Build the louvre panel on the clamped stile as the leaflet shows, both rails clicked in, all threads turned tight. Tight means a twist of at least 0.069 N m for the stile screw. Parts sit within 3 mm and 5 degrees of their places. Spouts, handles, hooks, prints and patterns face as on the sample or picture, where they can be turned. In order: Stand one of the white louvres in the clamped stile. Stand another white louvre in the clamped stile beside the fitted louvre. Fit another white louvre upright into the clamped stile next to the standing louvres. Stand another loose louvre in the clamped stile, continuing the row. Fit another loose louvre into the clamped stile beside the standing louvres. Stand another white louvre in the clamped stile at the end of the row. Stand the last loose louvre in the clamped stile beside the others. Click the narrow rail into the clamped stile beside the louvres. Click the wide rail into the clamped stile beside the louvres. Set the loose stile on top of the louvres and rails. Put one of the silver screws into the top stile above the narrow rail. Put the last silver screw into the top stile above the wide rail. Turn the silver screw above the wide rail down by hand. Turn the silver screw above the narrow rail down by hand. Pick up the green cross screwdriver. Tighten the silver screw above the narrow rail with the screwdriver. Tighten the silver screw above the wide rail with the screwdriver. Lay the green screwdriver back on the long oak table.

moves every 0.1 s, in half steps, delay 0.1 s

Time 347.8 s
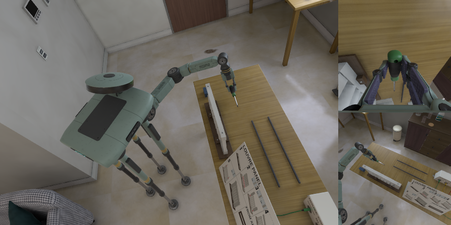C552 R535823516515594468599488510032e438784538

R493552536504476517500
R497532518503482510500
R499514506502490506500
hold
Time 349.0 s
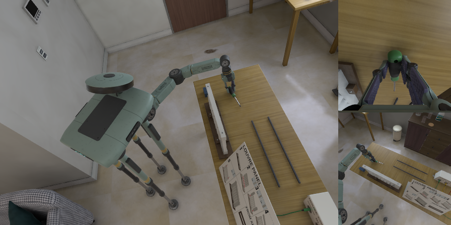C552 R534833523508596472596500527032e440786537

R498508501
R498510501
R500510500
R500508500
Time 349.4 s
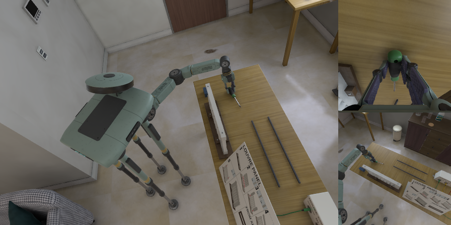C552 R534836523508596472596500527032e439787537

R500508500
hold
hold
R500500500
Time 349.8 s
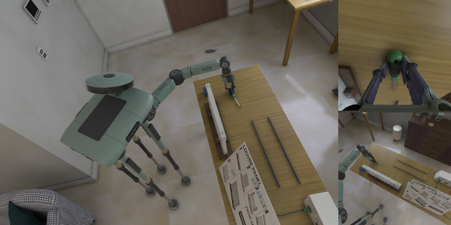C552 R534837523508596472596500527032e439788537

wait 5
R500500500500502500511
hold
hold
hold
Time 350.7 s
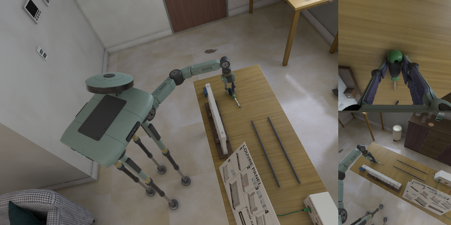C552 R534837523508596472597500526039e439788537

hold
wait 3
R500488500
R500474500
R500458500
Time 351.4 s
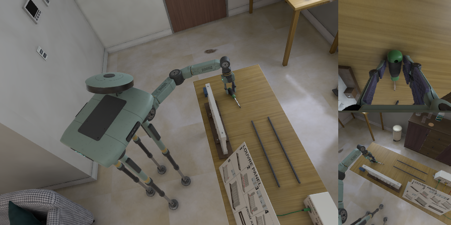C552 R534835523508596472597500526043e439787537

R500448503502500496500
R493434516511500486500
R487426531521502475500
R480424545528504467500
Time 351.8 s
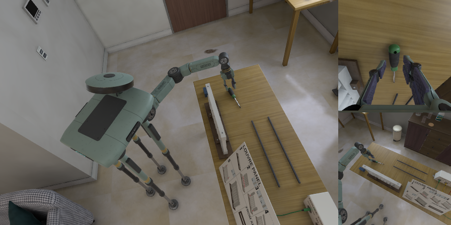C552 R533823526515596478596491526043e433780541

R478430549528504465500
R479432548526504466500
R481436541525504470517
R485452530518504478500
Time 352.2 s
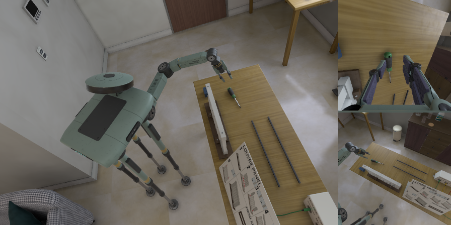C552 R529809535537593495592465519043e420775548

R493470516510502487500
R498486510505500493500
hold
hold
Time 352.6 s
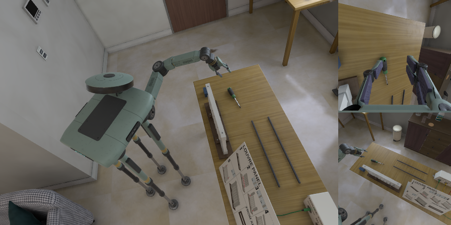C552 R527801539548588504587452513060e412773551

hold
hold
hold
hold
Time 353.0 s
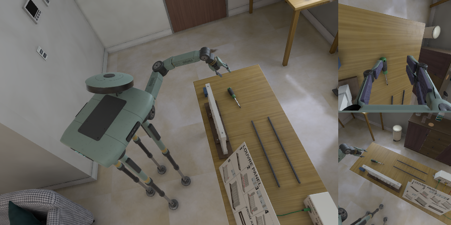C552 R527801540548588504587452514060e412773551

hold
hold
hold
